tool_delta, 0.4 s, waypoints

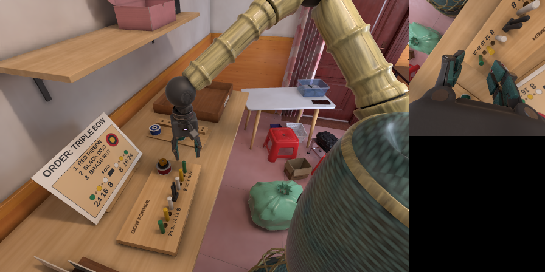R -70 497 527, 0 100 0, -98 0 -19, 59. Base. Camera 646, -1 63 78, 100 2 0

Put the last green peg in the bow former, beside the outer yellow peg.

R518455435500500500501 B500500500
